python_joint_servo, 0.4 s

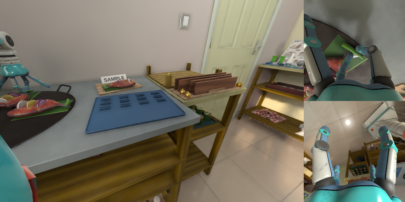R joints 66 98 -28 123 121 -110 -38, 301 -379 313, 0 0 -100, 0 100 0, 126, tips 0 -73 123, 72 0 123, 0 72 123, -72 0 123. L joints 1 93 -46 33 -46 69 -4, 141 858 20, 1 0 -100, 46 89 1, 13, tips 0 14 123, 96 0 108, 0 -13 123, -93 0 111. Torso joints 420. Base. Head 40 27. Camera 147 59 222, 68 57 -45, 64 -77 0
right.servo_j([1.154, 1.712, -0.481, 2.146, 2.119, -1.917, -0.670])
right.gripper.move(0.126)
right.move_thumb(0.000, -0.073, 0.123)
right.move_index(0.072, 0.000, 0.123)
right.move_middle(0.000, 0.072, 0.123)
right.move_ring(-0.072, 0.000, 0.123)
left.servo_j([0.016, 1.631, -0.811, 0.574, -0.799, 1.209, -0.077])
left.gripper.move(0.013)
left.move_thumb(0.000, 0.014, 0.123)
left.move_index(0.096, 0.000, 0.108)
left.move_middle(0.000, -0.013, 0.123)
left.move_ring(-0.093, 0.000, 0.111)
torso.move(0.420)
base.move(0.000, 0.000, 0.000)
head.move(0.698, 0.471)

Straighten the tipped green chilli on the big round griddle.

right.servo_j([1.156, 1.709, -0.481, 2.146, 2.119, -1.920, -0.667])
left.servo_j([0.039, 1.611, -0.815, 0.536, -0.816, 1.224, -0.091])
left.gripper.move(0.014)
left.move_middle(0.000, -0.014, 0.123)
left.move_ring(-0.096, 0.000, 0.109)
